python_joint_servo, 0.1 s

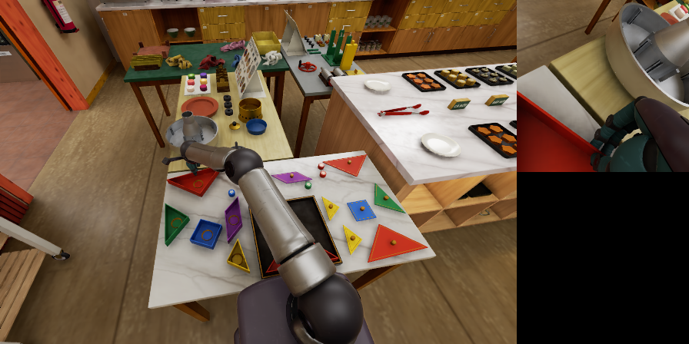R joints -20 81 24 38 -45 38 34, 723 341 37, -12 -3 -99, 96 24 -13, 0, tips 15 40 124, 23 54 125, 6 53 125, -10 40 64, -21 39 58. Torso joints 724. Base. Camera 20 144 825, 64 -10 -76, -16 -99 0
arm.servo_j([-0.350, 1.422, 0.419, 0.659, -0.781, 0.655, 0.591])
arm.gripper.move(0.000)
arm.move_thumb(0.015, 0.040, 0.124)
arm.move_index(0.023, 0.054, 0.125)
arm.move_middle(0.006, 0.053, 0.125)
arm.move_ring(-0.010, 0.040, 0.064)
arm.move_little(-0.021, 0.039, 0.058)
torso.move(0.724)
base.move(0.000, 0.000, 0.000)

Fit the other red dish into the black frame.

arm.servo_j([-0.338, 1.349, 0.426, 0.708, -0.768, 0.683, 0.586])
arm.move_thumb(0.018, 0.062, 0.114)
arm.move_index(0.021, 0.043, 0.121)
arm.move_middle(0.005, 0.043, 0.120)
arm.move_ring(-0.010, 0.040, 0.062)
arm.move_little(-0.020, 0.039, 0.056)
